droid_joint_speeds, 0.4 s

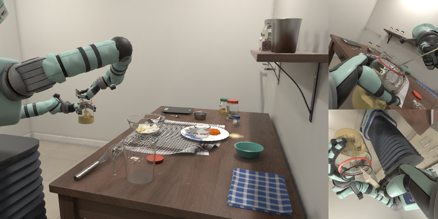R joints 109 71 -113 97 -26 80 -72, 460 -124 241, 8 99 -12, -79 -1 -62, 0, tips 13 31 105, 18 42 105, 2 41 104. L joints 51 17 -42 78 118 -38 20, 504 -136 152, -44 -88 -18, -88 46 -10, 73, tips 11 9 103, 17 -80 105, 3 -74 107. Torso joints 205. Camera -612 -887 468, 93 28 -24, 29 -96 0

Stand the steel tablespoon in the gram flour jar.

[0.00, 0.00, 0.00, 0.00, 0.00, 0.00, 0.00, 0.72, 0.000, -0.040, -0.002, 0.000, 0.039, -0.005, 0.000, 0.039, 0.002, 0.00, 0.00, 0.00, 0.00, 0.00, 0.00, 0.00, 0.28, 0.000, 0.000, 0.000, 0.000, 0.000, 0.000, 0.000, 0.000, 0.000, 0.000]
